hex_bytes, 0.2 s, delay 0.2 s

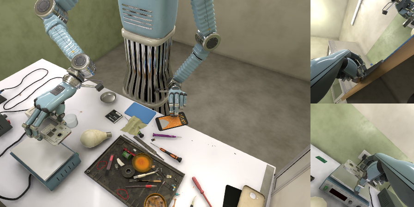R -342 534 385, -15 95 -27, -52 -30 -80, 74, tips 16 40 128, 25 131 128, 7 131 128, -10 64 58, -22 63 51. L 98 662 569, -1 57 -82, 1 82 57, 3, tips 17 -78 125, 25 -98 127, 7 -97 126, -10 -63 59, -22 -62 52. Camera 679, 1 72 69, 100 -2 0

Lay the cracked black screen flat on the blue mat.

8008008008008008007318008008008008008008008008008008008008008008008037907C9800800800FFF8008008008008008008008008007FE7F87F4800800800
